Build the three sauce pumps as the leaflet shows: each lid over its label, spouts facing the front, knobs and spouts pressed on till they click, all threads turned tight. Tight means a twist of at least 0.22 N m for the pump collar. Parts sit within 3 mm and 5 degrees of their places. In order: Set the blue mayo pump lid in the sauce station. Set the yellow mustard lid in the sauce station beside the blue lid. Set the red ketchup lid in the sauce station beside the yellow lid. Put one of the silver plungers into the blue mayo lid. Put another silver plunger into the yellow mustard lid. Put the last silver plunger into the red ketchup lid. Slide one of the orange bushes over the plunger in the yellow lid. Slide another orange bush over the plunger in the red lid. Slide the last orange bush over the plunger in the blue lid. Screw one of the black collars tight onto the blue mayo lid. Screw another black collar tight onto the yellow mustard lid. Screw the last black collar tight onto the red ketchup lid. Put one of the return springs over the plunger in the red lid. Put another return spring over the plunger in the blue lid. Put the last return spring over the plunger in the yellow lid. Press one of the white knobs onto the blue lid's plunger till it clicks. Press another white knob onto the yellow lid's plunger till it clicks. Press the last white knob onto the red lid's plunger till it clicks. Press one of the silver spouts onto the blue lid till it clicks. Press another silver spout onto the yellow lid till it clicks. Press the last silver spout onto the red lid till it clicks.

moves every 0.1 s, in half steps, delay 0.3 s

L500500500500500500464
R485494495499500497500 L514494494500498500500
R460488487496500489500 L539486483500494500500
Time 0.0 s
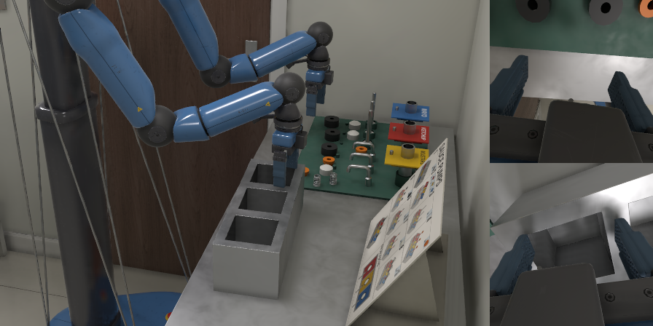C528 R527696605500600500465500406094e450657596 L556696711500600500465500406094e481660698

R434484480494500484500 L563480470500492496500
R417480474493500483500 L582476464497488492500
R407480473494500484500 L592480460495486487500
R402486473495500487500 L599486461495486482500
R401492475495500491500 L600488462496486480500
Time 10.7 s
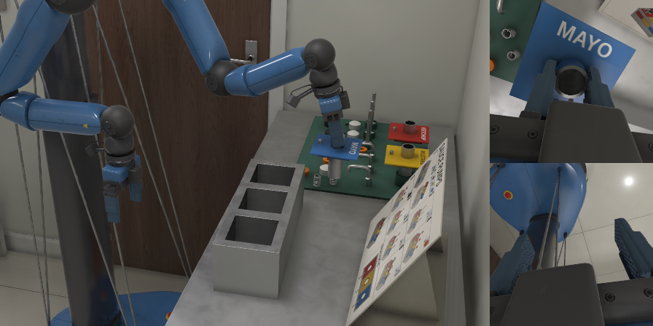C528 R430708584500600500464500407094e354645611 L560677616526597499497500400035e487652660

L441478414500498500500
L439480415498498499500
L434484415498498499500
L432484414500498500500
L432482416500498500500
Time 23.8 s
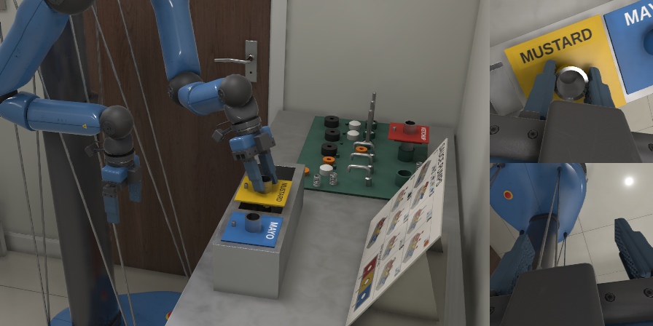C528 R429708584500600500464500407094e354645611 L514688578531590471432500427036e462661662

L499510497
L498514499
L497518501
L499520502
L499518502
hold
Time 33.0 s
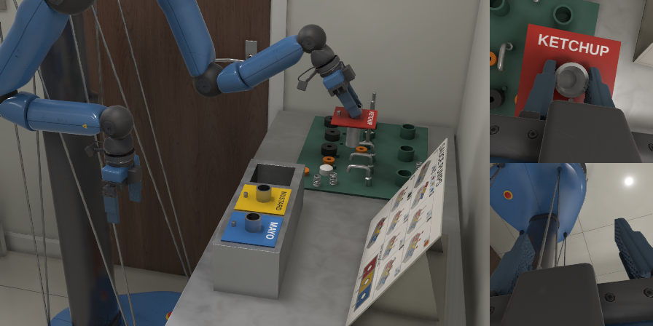C528 R429708584500600500464500407094e354645611 L575672650556582487476500403036e476662682

L414480434500500500500
L412478433
L413476436
L413476436
L414480434500498500500
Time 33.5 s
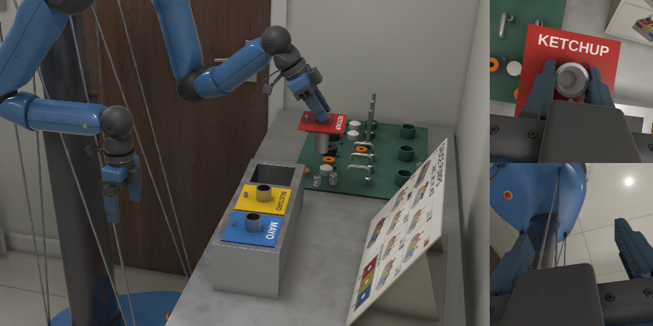C528 R429708584500600500464500407094e354645611 L551668632556582487477500403036e465664679

L418490436
L425508444
L449538462
L476564482
L492580494
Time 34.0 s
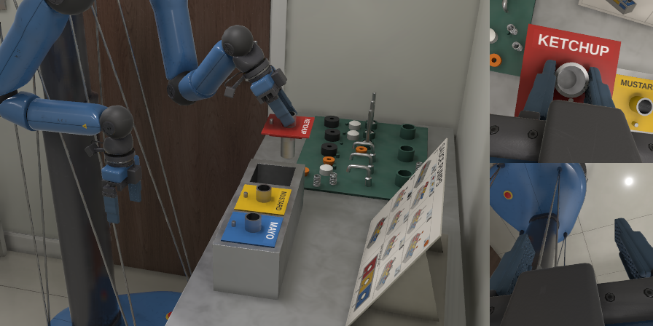C528 R429708584500600500464500407094e354645611 L528663615557582488479501402036e460664674

L497584501
L499572502
L498554499
L498528499
L498508499
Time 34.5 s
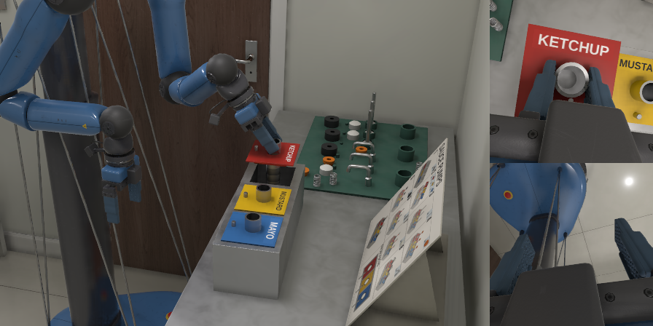C528 R429708584500600500464500407094e354645611 L521680610557582488479501402036e454666681

hold
hold
hold
hold
L499496502
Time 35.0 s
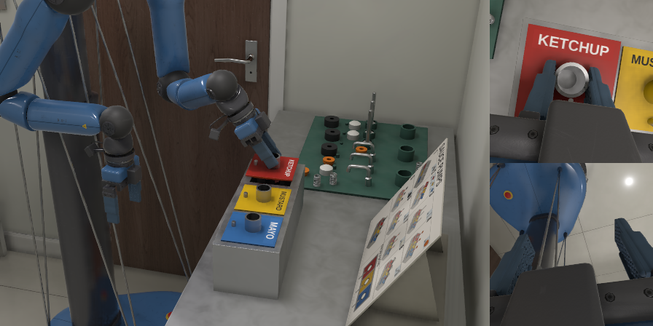C528 R429708584500600500464500407094e354645611 L521688609556582488478500402036e452667683

hold
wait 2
L503500499499500502500
L504504497
L503512499
L500518500
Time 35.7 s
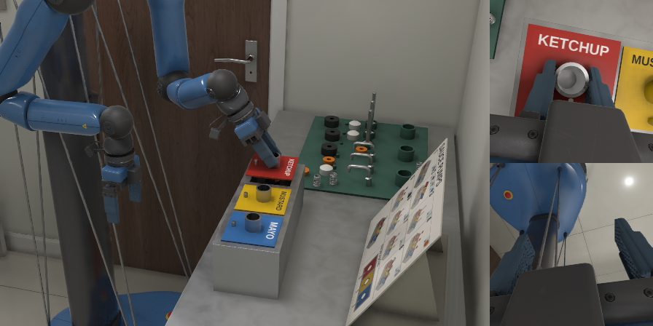C528 R429708584500600500464500407094e354645611 L521688610556582488478500402036e452667684

L497520501
L497518501
hold
L500502500
hold
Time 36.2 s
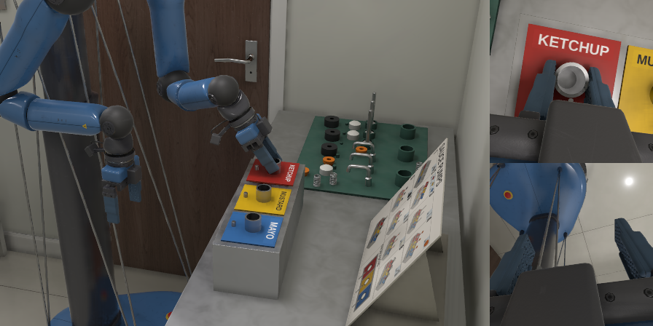C528 R429708584500600500464500407094e354645611 L521692610556582488478500402036e452667684

hold
L501502498500500500516
L501500498
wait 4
L501486503
L501460503
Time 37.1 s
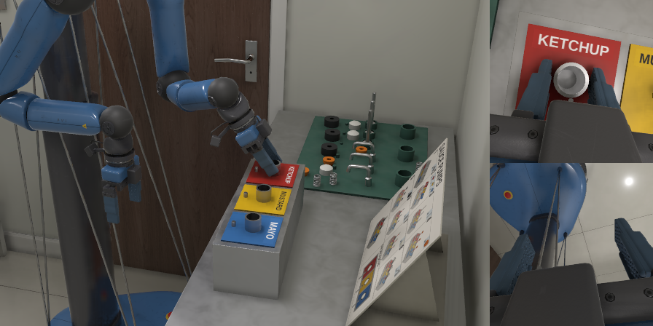C528 R429708584500600500464500407094e354645611 L521693609556582488478500402051e452667684

L501436503500500500483
L504424506
L518434522501500503500
L537458547501500507500
L552482567502500510500
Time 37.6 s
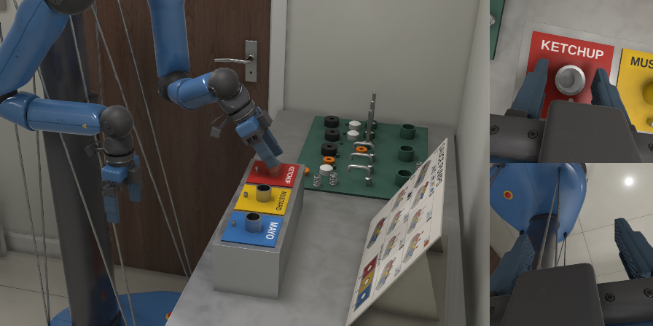C528 R429708584500600500464500407094e354645611 L521685610556582487478500402052e453666682

L558500577503500508500
L561510580503500508500
L561514580502502510500
L559514580502502510500
L559512580503500508500
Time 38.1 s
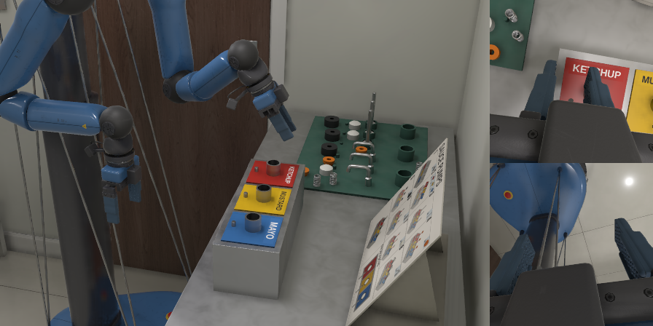C528 R429708584500600500464500407094e354645611 L532675623551585488478500402035e457666682

L559510580505500509500
L559508581504500511500
L560506582504500511500
L561506580504500511500
L561506580504500511500
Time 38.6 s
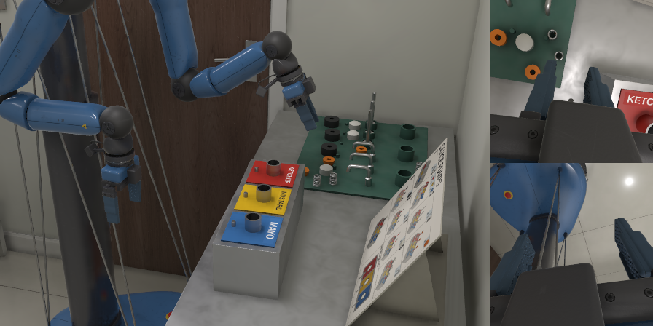C528 R429708584500600500464500407094e354645611 L549679646542590489476499403035e463666684

L561506580505500509500
L559504580503500508500
L559504581502500510500
L559502581504500511500
L559500581505500509500
